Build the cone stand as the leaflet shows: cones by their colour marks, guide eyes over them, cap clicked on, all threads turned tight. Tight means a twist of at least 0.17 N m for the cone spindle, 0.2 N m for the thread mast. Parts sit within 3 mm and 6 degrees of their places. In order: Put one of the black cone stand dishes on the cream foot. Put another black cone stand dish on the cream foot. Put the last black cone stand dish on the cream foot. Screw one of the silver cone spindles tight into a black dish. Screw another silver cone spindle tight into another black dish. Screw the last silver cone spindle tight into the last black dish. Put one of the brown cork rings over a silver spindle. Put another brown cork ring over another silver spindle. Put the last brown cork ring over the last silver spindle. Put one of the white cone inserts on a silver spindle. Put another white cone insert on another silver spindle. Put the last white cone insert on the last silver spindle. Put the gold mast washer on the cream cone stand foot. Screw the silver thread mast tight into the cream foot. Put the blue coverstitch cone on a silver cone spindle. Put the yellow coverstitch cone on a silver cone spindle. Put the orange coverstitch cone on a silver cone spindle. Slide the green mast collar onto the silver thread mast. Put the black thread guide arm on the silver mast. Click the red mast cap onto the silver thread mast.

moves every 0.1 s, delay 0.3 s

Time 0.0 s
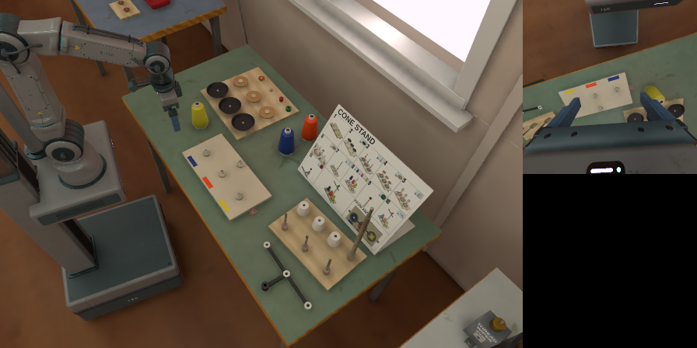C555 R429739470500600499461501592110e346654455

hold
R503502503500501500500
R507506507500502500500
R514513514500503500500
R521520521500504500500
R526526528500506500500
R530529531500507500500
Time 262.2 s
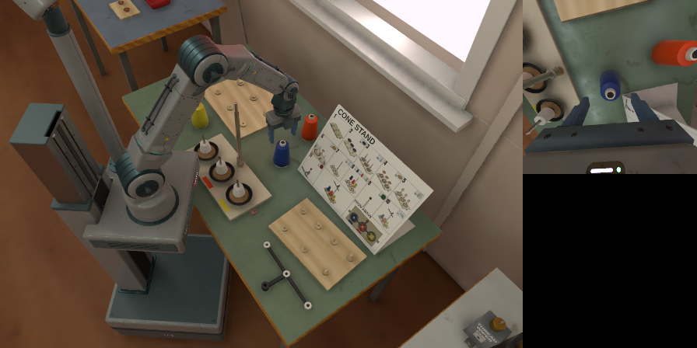C555 R520776479501600497589500545076e465659442

hold
R499508499
R500518499
R500527499
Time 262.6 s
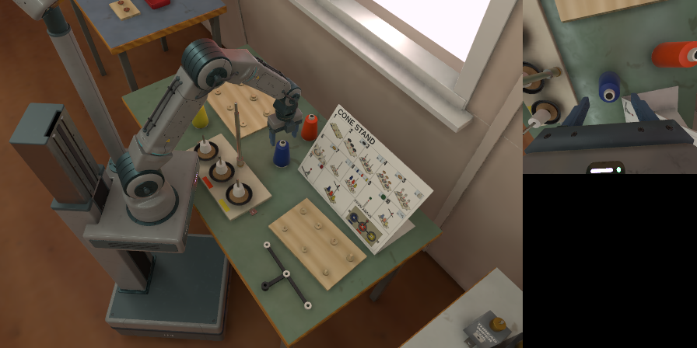C555 R520778479500600500589500546076e468660440

R500531500
R500528500
R500520500e511511504
R500510500e506505501
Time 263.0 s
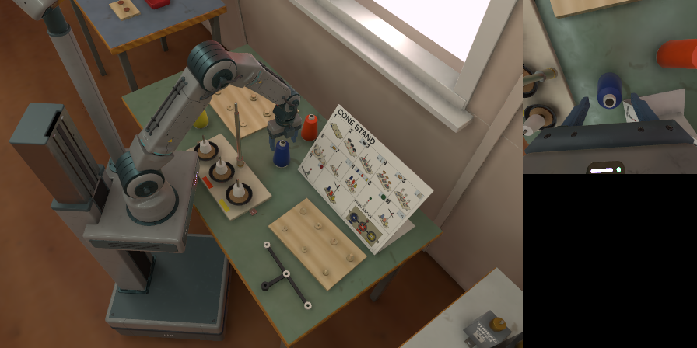C555 R520787478500600500589500546076e471663441

Re502501500
hold
R500500499500500500460
R500500499500500500460
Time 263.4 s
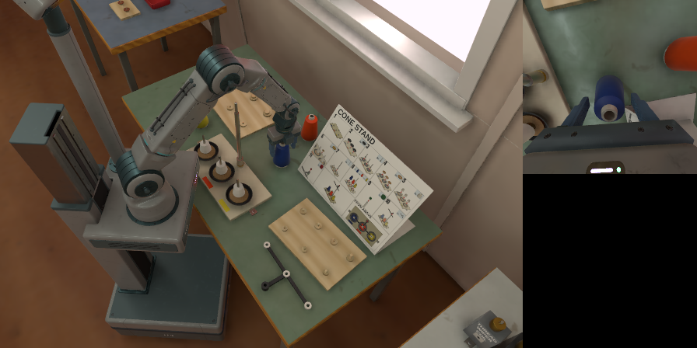C555 R520794479500600500589500546076e475667444

R500500500500500500460
R500500500500500500490
R500500500500500500490
R500500500500500500490
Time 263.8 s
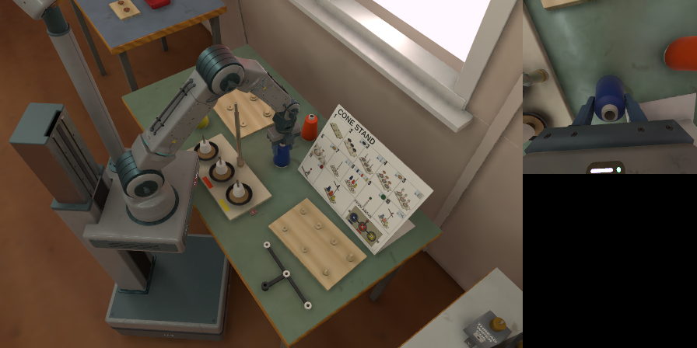C555 R520794478500600500589500546053e475667444

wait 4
R500493500
R498485501
R489476506
R479471512
R468472518
R461475520
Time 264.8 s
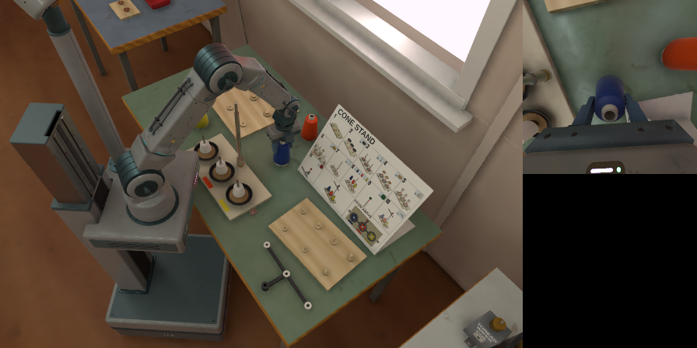C555 R519790479500600500589500546053e474666443

R456478519
R454478517
R453478513
R453478509
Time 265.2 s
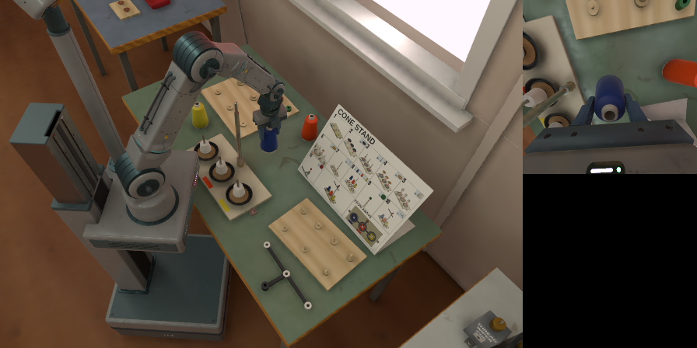C555 R505779486500600500589500546053e462658443

R452478505499500500500
R451478502
R451478499
R452478496
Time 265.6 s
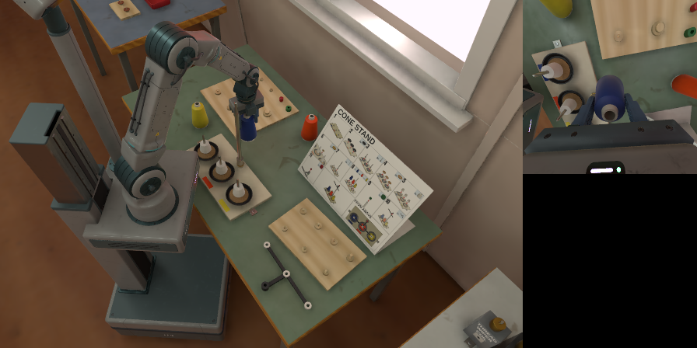C555 R486770491500600501589499546053e448650442

R453479491
R455481487
R460487487
R466494488
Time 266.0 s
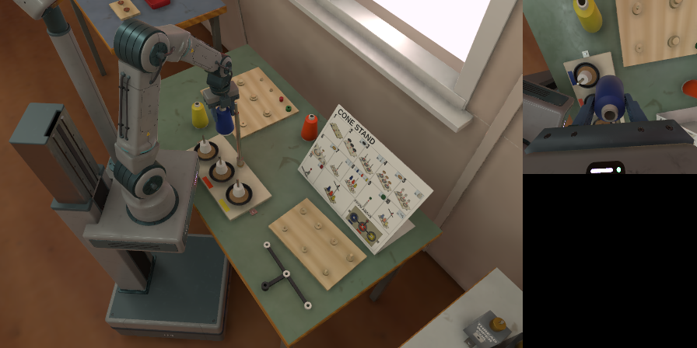C555 R465760491501600500589499546053e434643435

R478503492
R489508496
R496506499
hold
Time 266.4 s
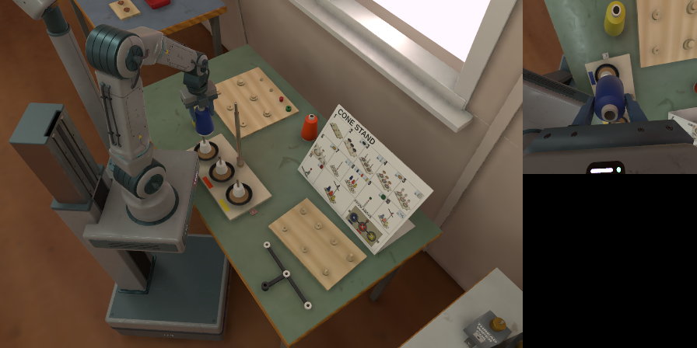C555 R449756486501600500589499546053e422640425

hold
hold
R502508501
R503519501500500501500
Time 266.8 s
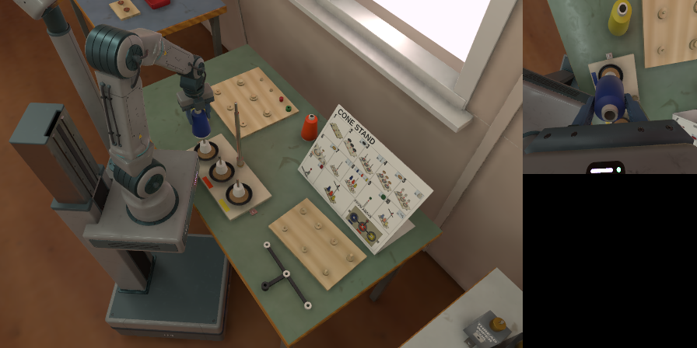C555 R447758485500600500589500546053e422640425

R503532501
R503541501501500501500
R501544501
R501541500
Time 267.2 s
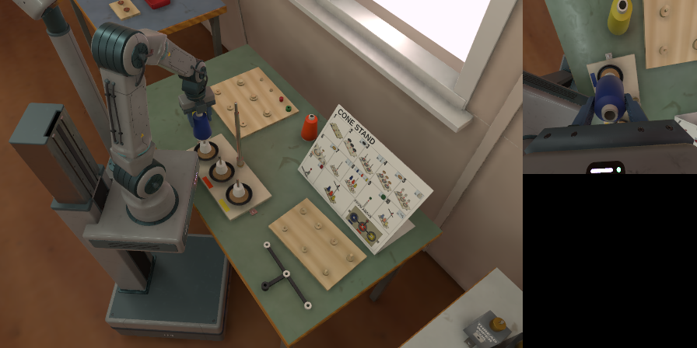C555 R448764485499600500589501546053e425640428

R500531500
R500520500
R500510499
hold
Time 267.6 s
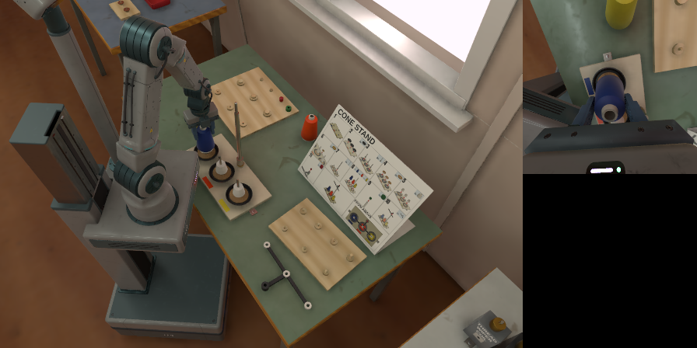C555 R449783486499600501589501546053e436647444

hold
R500499500
hold
R499499499
hold
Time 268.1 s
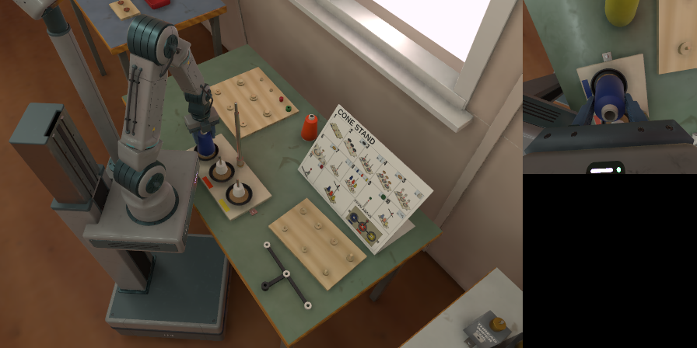C555 R449785486499600501589501546053e437648447

hold
R499500500
hold
hold
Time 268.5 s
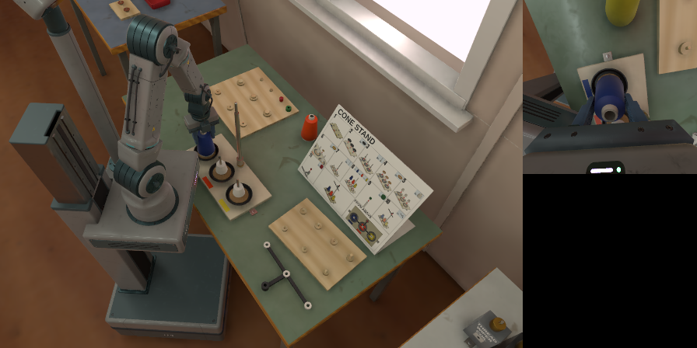C555 R448785485499600501589501546053e437648447

hold
R500501500500500500517
hold
R500500500
hold
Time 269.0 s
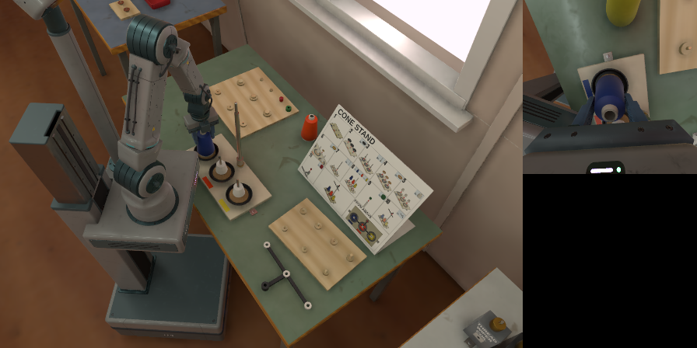C555 R448785485499600501589501546053e437648447

R500495499
R500487499
R500478500
R500471501501499500500
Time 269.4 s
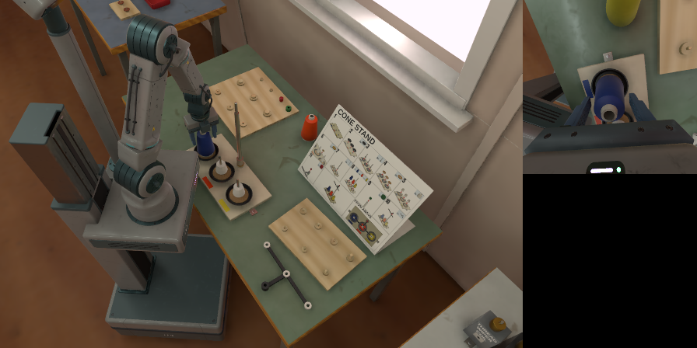C555 R448785485499600501589501546070e437648447

R497472510502497501500
R493479525503494502500
R490488540504491503500
R488496550505489504500e515509518
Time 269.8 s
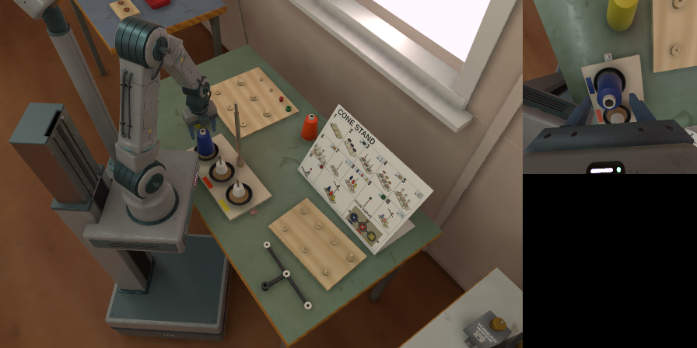C555 R448774487499600502588500548070e432643438

R487501555506488504506
R487504556507488504500
R487507552506489504500
R488510544505490504500
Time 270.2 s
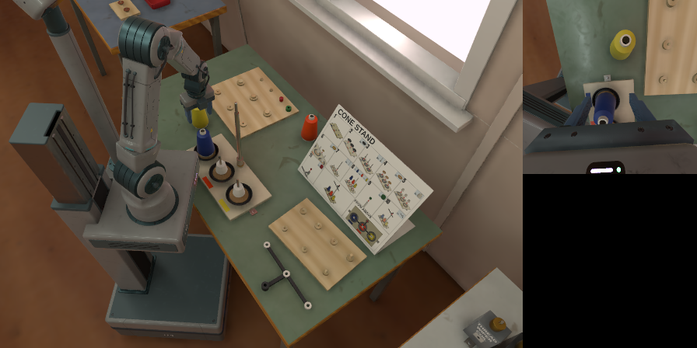C555 R444771503494600507581501559070e434645441

R492512532504492504500
R495513519503495503500
R498510508502497502500
R499505503
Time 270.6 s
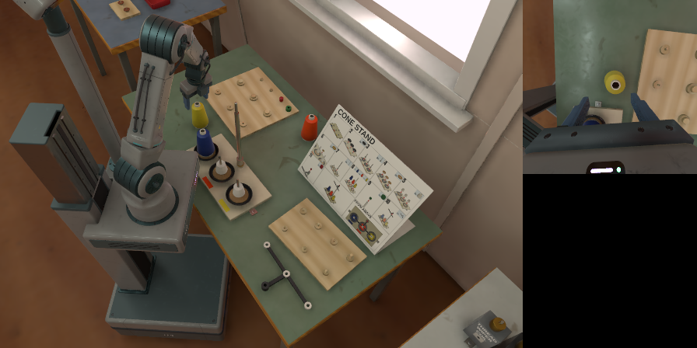C555 R438776525486598513570501572076e443654456

R500501500501500500500
hold
hold
R501508502
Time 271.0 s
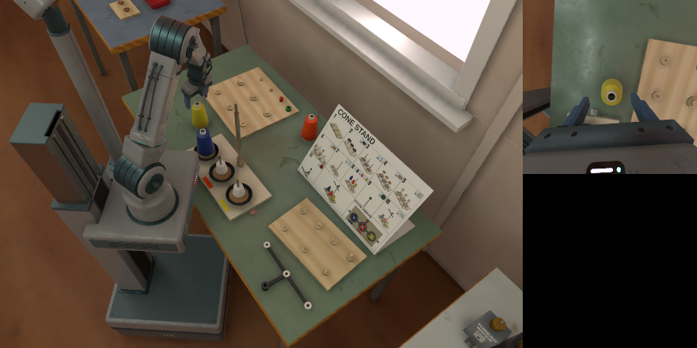C555 R438778527484598514568501573076e445657458

R502517503
R502527503
R501531501
R500528500
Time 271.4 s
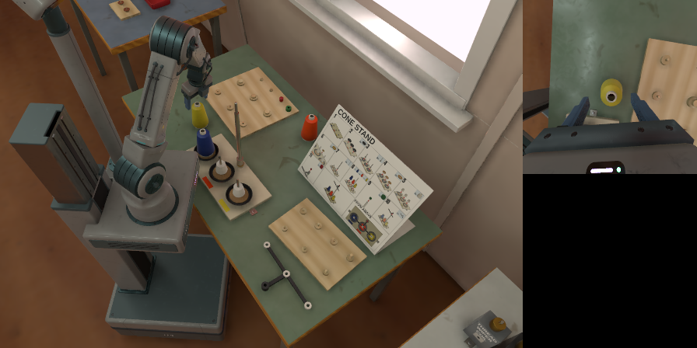C555 R438781528484598515568500573076e445657459

R500520500
R500510499
hold
hold
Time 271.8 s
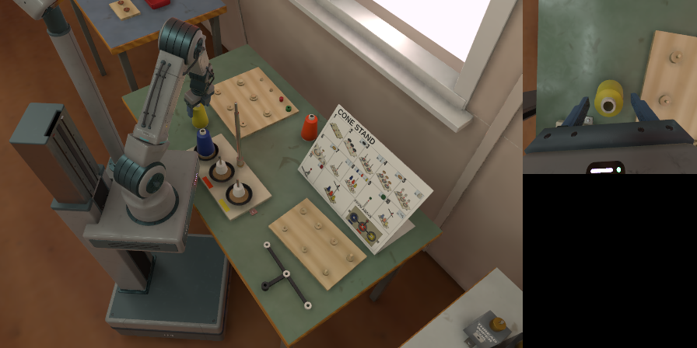C555 R438793528484598515568500573076e449664467

R500500500500500500460
R500500500500500500460
R500500500500500500460
R500499500500500500490
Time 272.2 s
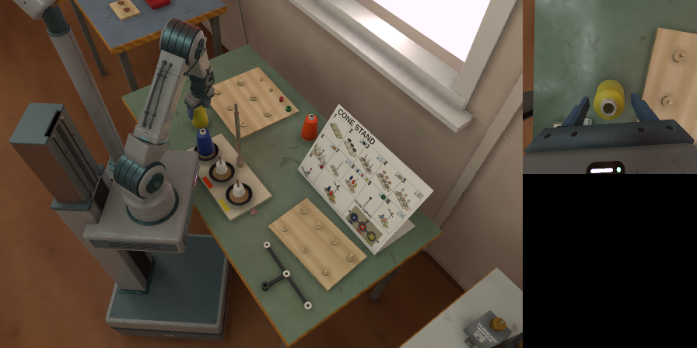C555 R438794528484598515568500573076e449665468

R500499500500500500490
R500499500500500500490
hold
hold
R500500500
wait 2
R500493500
R503485499
R515480498
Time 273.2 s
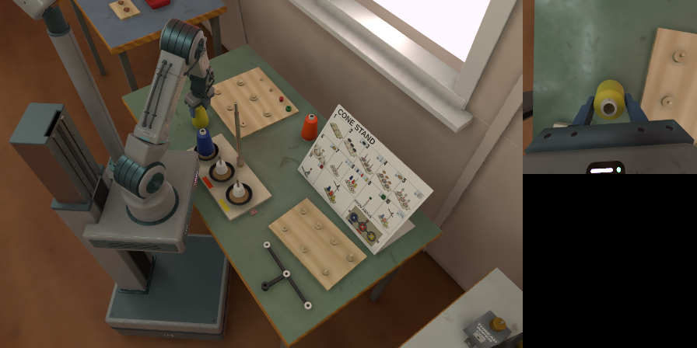C555 R438794528484598515568500573054e449665468

R530479497e514493481
R543481496e521497480
R550484496e523500482
R553488496
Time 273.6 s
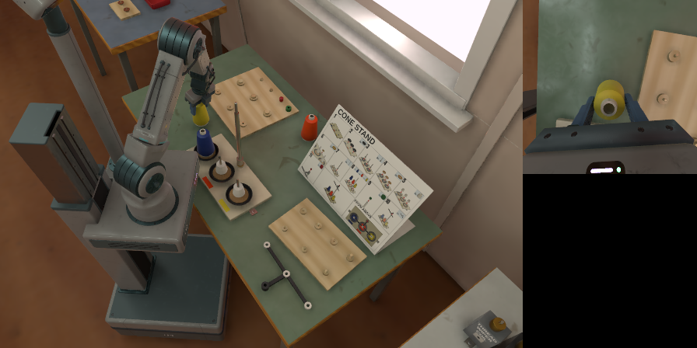C555 R441789528484598515568500573054e449662464

R554489496
R554490494
R553490492
R552489488
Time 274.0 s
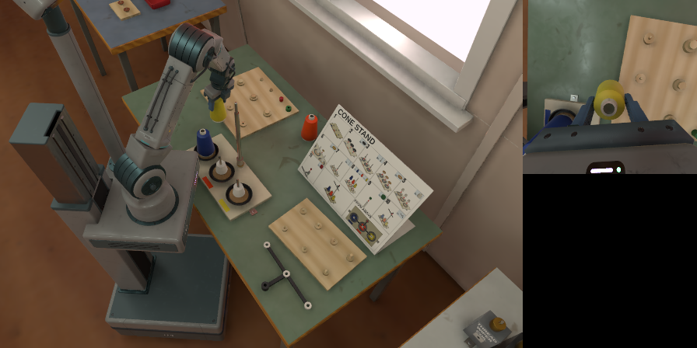C555 R460782526484598514568500573054e458662457

R551487485
R548486479
R545486473e515500477
R540485466
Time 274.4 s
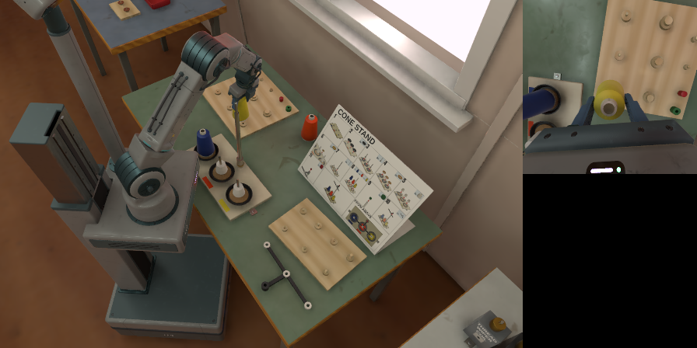C555 R483778523484598514568501573054e466664452

R533484461501500500500
R525483456
R517483452
R507484449
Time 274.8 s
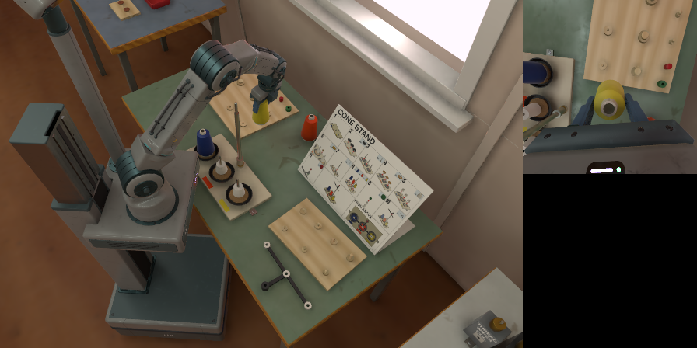C555 R502772512484598514568501573054e472664443

R499484448
R491485448
R485487449499500500500
R479489451
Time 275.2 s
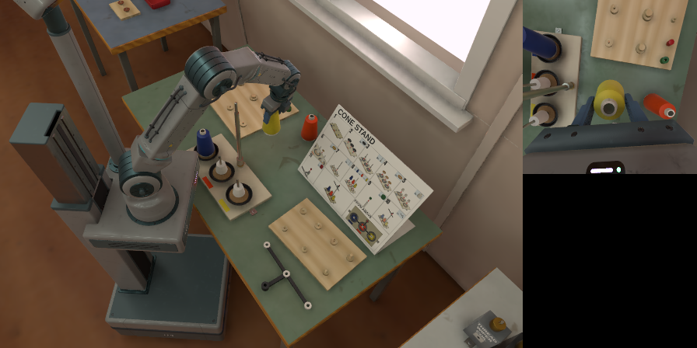C555 R510765492484597515568500573054e470658430

R474490453
R471491454
R470492455
R470493456
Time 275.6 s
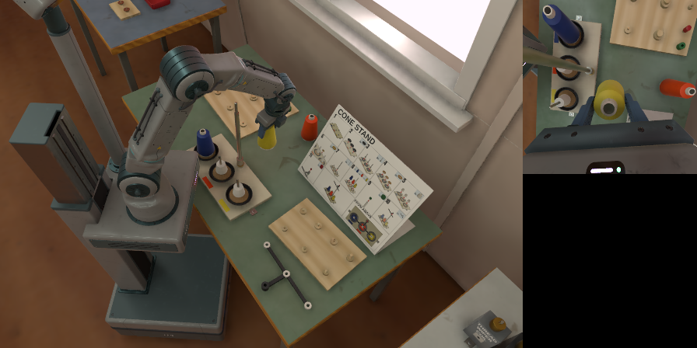C555 R504760471484598515568500573054e458649419

R470495457
R474498461
R479502468
R486506479
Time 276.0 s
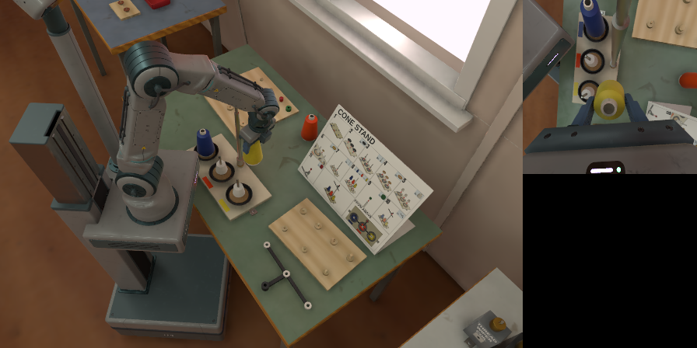C555 R492756452484598515568500573054e441642413

R492508488
R496505495
hold
R500500500
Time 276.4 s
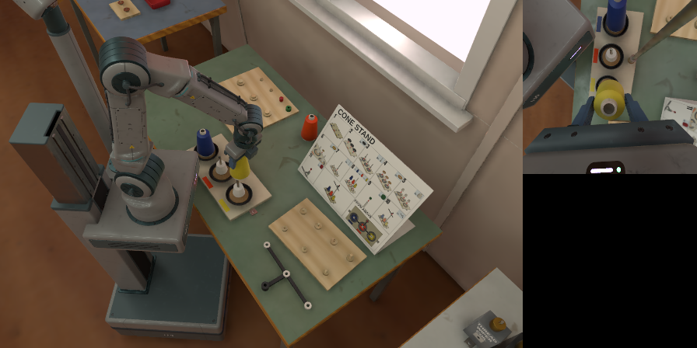C555 R482757438484597515568500573054e430639412

hold
R500501500
R499508500
R499518499
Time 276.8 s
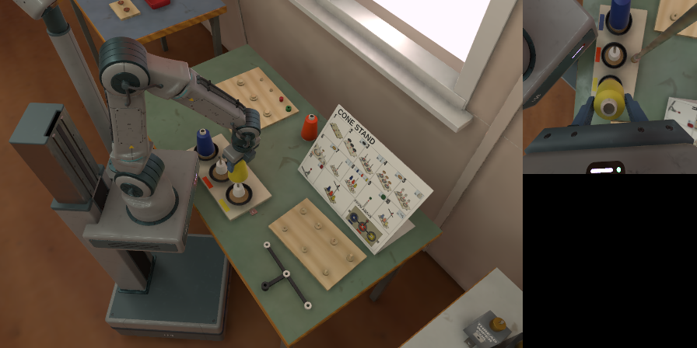C555 R481758437484597515568500573054e430639412

R499531499
R499540499
R499544499e545515490
R500541499
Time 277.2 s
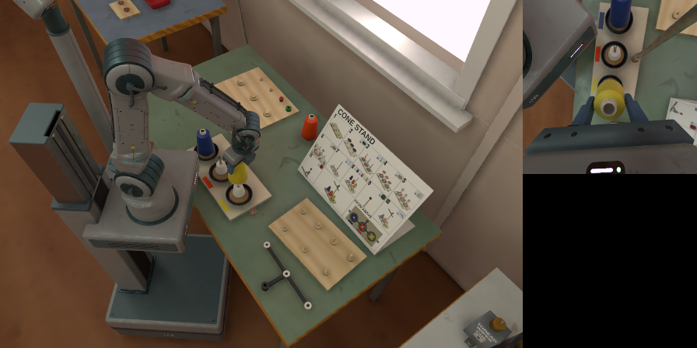C555 R481762437483597515568500573054e433640412

R500531500
R500520500
R500510500
hold
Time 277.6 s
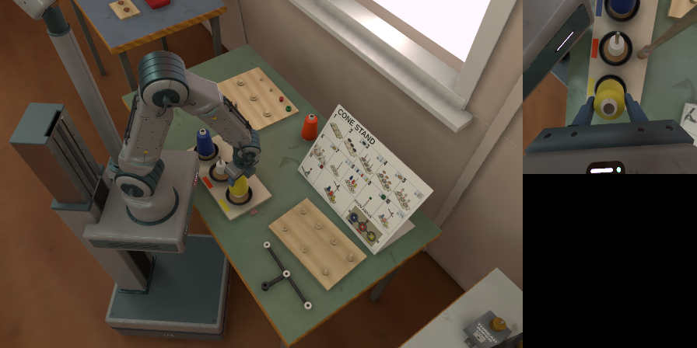C555 R481780436483597515568500573054e452646408

hold
hold
R500500500500500500517
hold
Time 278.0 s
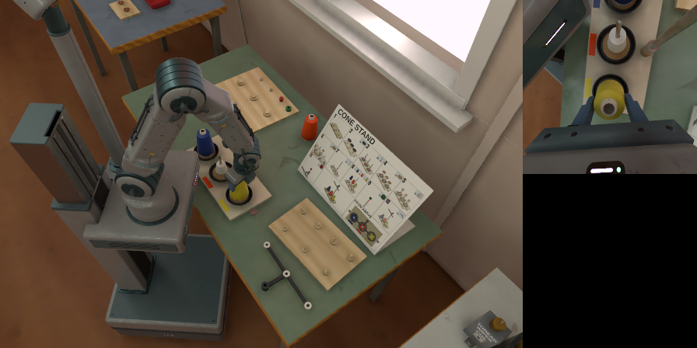C555 R481786436483597515568500573054e458649408

hold
hold
R500498500
R500491500
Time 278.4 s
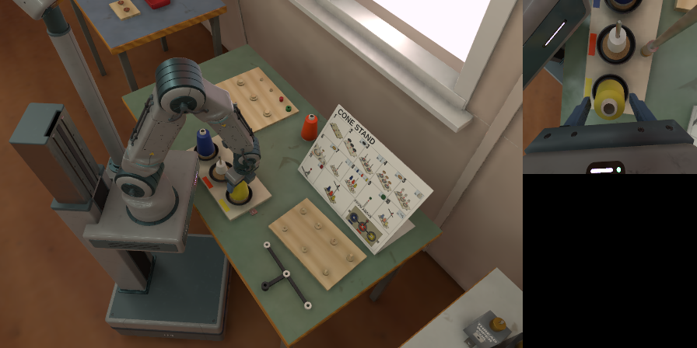C555 R481786437483597515568500573071e458649408

R500483500
R500472500500502500500
R502464503501505501500
R511463514501510502500
R521468526502514502500
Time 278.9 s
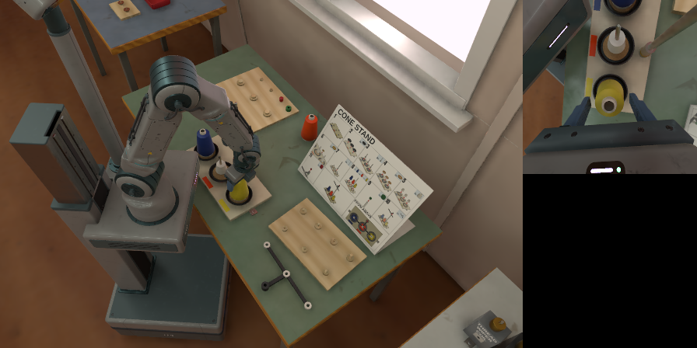C555 R481782437484598515568500573071e454647408

R530479536503517502500
R534489540503518502500
R537497541503518502500
R538502542504518502505
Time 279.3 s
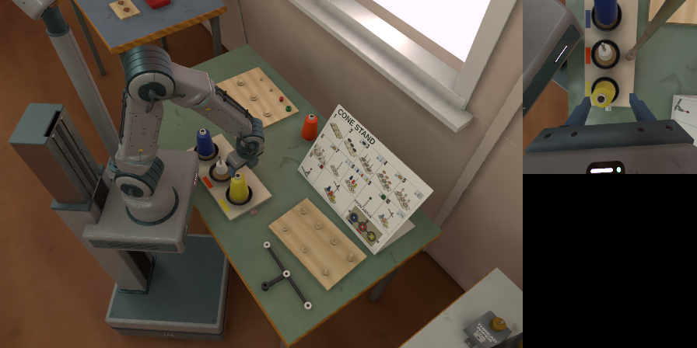C555 R486767442485597518577500564071e442642411

R537504542504518501500
R537506542504519501500
R538506542504519501500
R538506542504518500500
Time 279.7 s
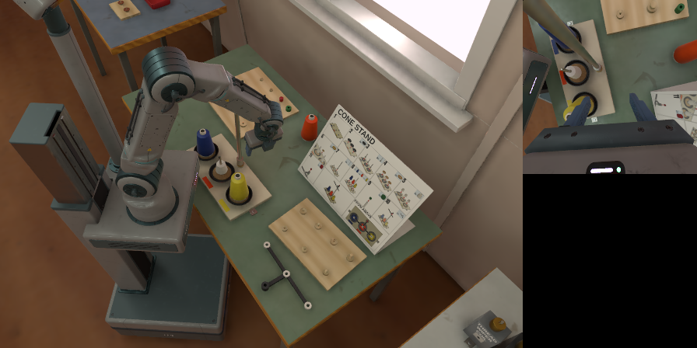C555 R501765459487596526591501541076e453647414

R538506541504518500500
R538506541504518500500
R539507541504519499500e521520522
R539508541503519499500e519521524
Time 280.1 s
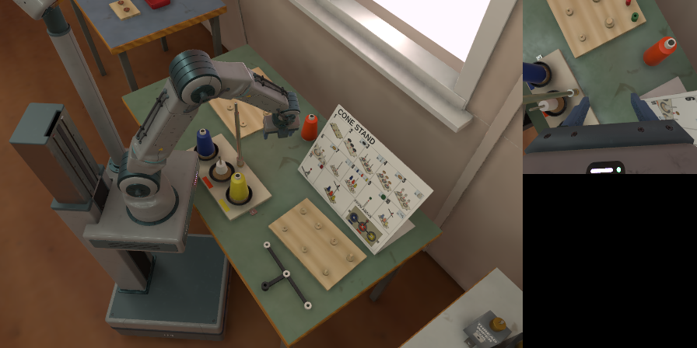C555 R516767477494594533599501516076e465653421

R537509540503518499500
R537510538503517499500
R532512534503516498500
R526513527503514498500
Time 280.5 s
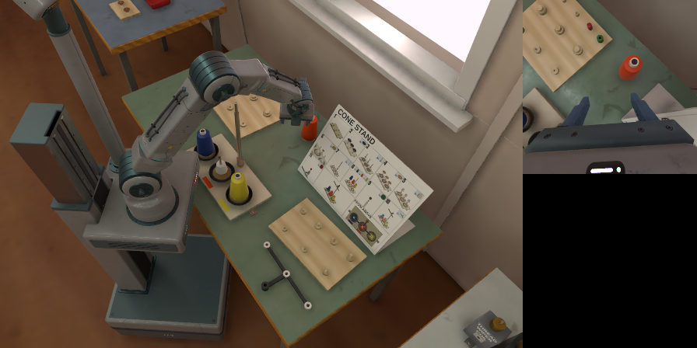C555 R532770494504592538599501489076e474662430

R517512517502510498500
R510511509501506499500
R505507503501503499500
hold
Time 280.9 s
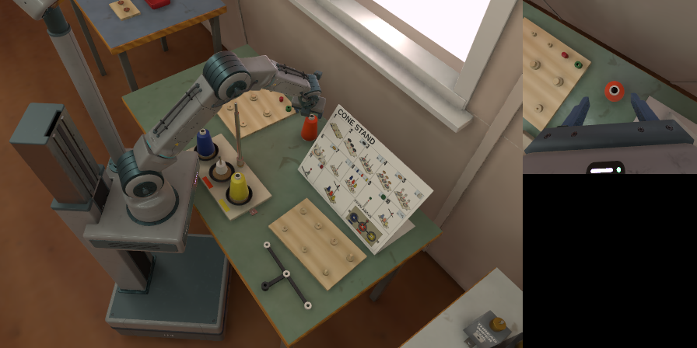C555 R547776510514591540594500465076e480672444

hold
hold
R500508500
R500517499
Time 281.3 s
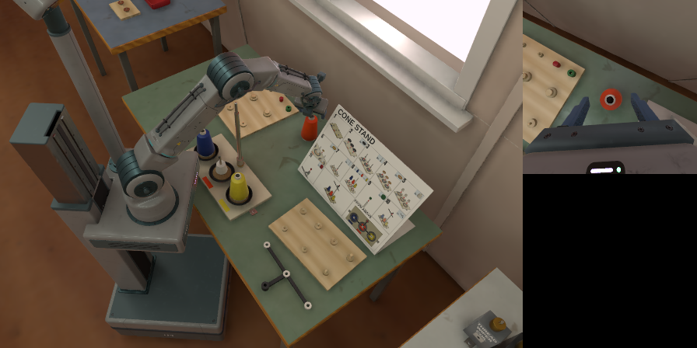C555 R549778511517590540592500461076e481674445

R500528499
R500532499
R500529499
R501520499
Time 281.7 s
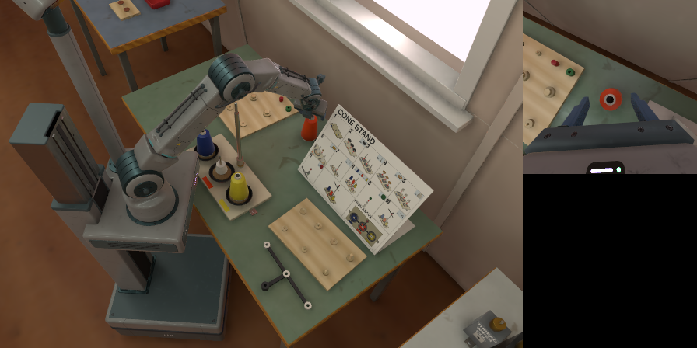C555 R548783511517590540592500461076e483677445

R500510500
hold
hold
R500499500500500500460
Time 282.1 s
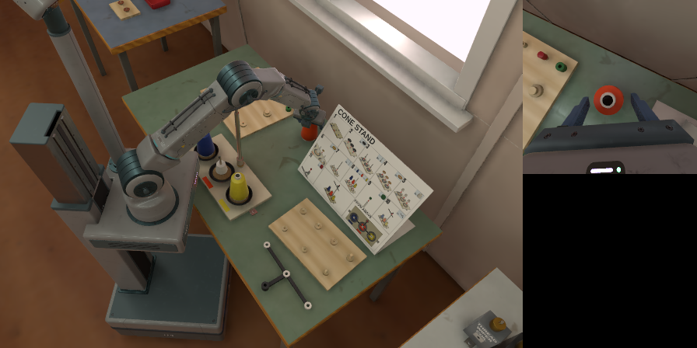C555 R548793511517590540592500462076e486682446

R500500500500500500460
R500500500500500500460
R500500499500500500490
R500500499500500500490
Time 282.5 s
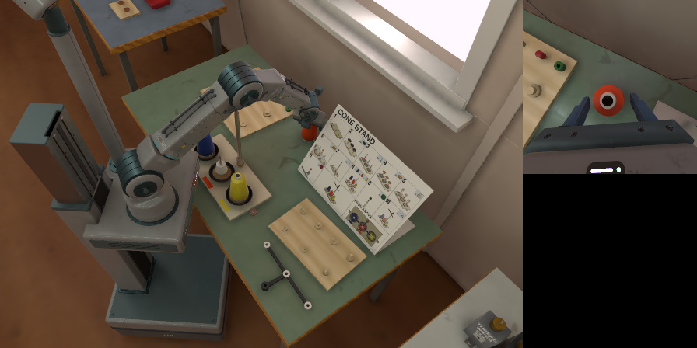C555 R548794511517590540592500462059e487682446

R500500499500500500490
hold
R500500500
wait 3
R500492500
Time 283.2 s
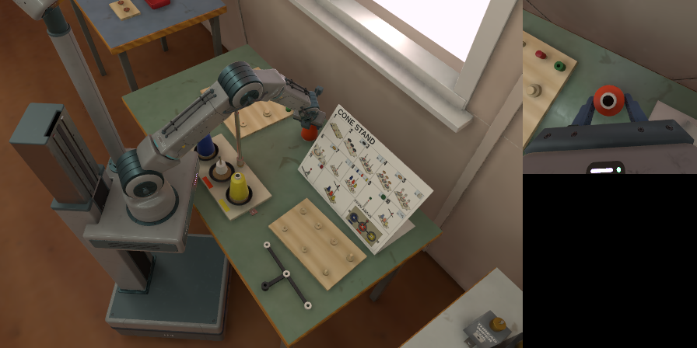C555 R548794511517590540592500462053e487682446

R500483500500498501500
R499469499500495500500
R499458498500491500500
R498449497500489500500
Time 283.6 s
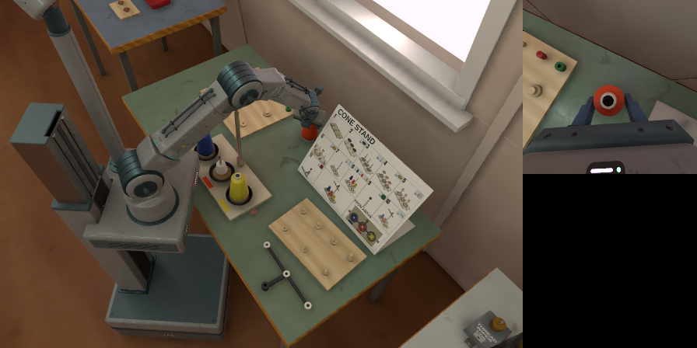C555 R548792511517590540592500462053e486682446

R498446495500487500500
R497445492500487500500e490480480
R497446487500487500500
R496448480501487500500
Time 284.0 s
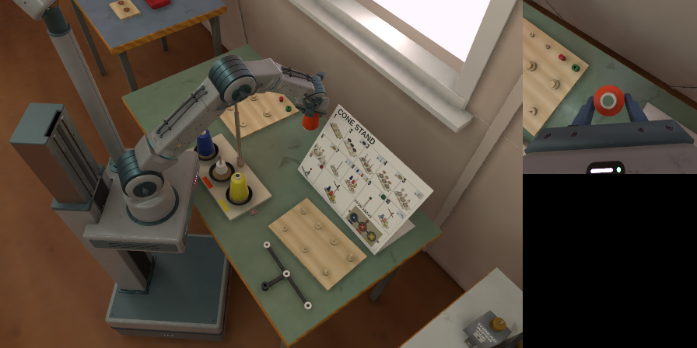C555 R548774510511590542597500474053e482674442

R494453474501487500500
R493463464500487500500
R492475455500487500500
R490489449500487500500
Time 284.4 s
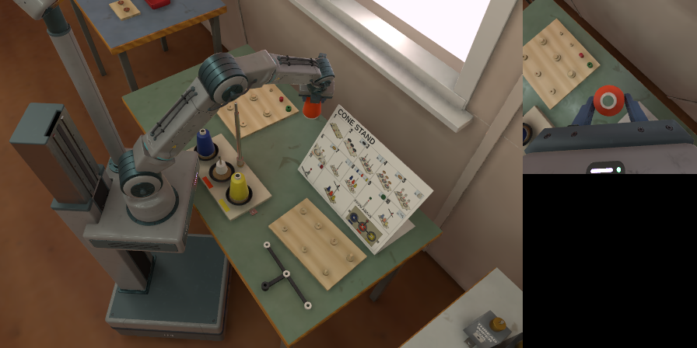C555 R546752504503590543600500493053e478666434

R487499446500487500500
R482505447500487500500
R477506449500487500500
R470506453500487501500
